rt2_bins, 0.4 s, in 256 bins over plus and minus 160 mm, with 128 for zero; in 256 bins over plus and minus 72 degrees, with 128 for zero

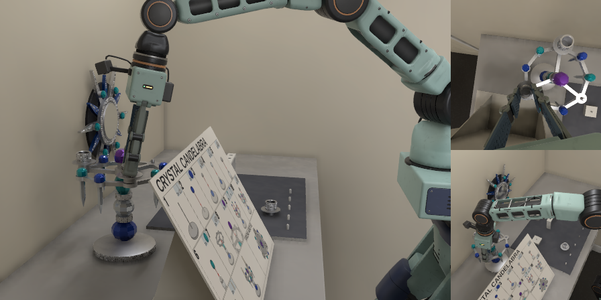R 663 289 1018, 18 8 -98, 40 -92 0, 28. Base. Camera 338 1184 1268, 15 -96 -23, -99 -16 2

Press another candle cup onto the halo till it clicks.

0 128 128 117 127 128 128 218 128 128 128
